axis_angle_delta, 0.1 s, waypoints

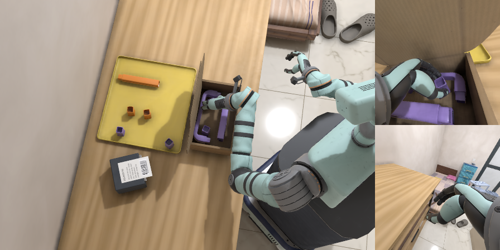R 391 -151 931, 51 24 -83, 61 -78 15, 33, tips 13 16 104, 18 62 105, 4 62 105. L 491 133 824, 40 -15 -91, -35 -94 0, 33, tips 12 -16 104, 18 -62 105, 3 -62 105. Base. Camera 39 591 2567, 24 -18 -95, -64 -76 -2

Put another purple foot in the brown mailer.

right position: 0.0 0.0 0.0; rotation: 0.78 0.16 -0.60 0.8; gripper: 3.4; thumb: 0.0 0.0 0.0; index: 0.0 0.0 0.0; middle: 0.0 0.0 0.0
left position: -0.1 0.0 3.0; gripper: 3.3; thumb: 0.0 0.1 0.0; index: 0.0 0.0 0.0; middle: 0.0 0.0 0.0
base: 0.0 0.0 -0.1
